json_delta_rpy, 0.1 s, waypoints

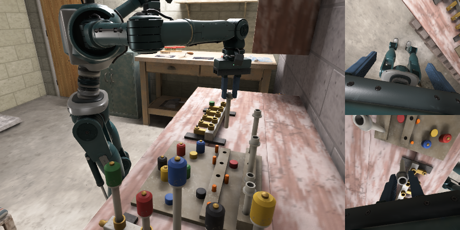R 469 -423 206, 0 0 -100, -100 7 0, 27. L 301 59 389, 0 0 -100, 0 -100 0, 110. Base. Camera 96 -1094 458, 23 89 -40, 97 -25 0

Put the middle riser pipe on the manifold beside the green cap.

{"right": {"position": {"x": 13.4, "y": 53.0, "z": 2.8}, "rotation": {"roll": -0.3, "pitch": 0.1, "yaw": 0.3}, "grip": 0.00}, "left": {"position": {"x": 0.9, "y": -0.5, "z": 0.0}}, "base": {"forward": 0.2, "left": 0.0, "turn_left": 0.0}}
